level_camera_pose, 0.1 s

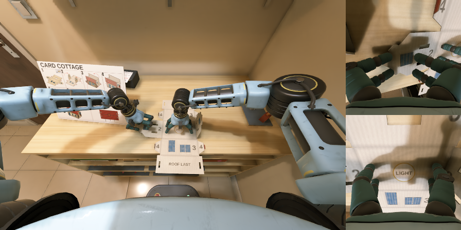R 34 539 303, 0 100 0, 100 0 -2, 112, tips 19 -66 131, 19 66 131, -19 66 131, -19 -66 132. L -150 530 308, 26 96 0, 96 -26 -1, 36, tips 19 26 110, 19 -27 111, -19 -27 111, -19 26 110. Base. Head 0 54. Camera 553, 0 81 59, 100 0 0
R508635326500600500600500498112t500500500i500500500m500500500r500500500 L463633327526596500596474499036t500500500i500500500m500500500r500500500 B500500500 E500500

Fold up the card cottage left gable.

R509638326500600500600500498101t500503502i500491502m500490504r500507502 L464627327526596500596474499035t500500499i500501499m500501499
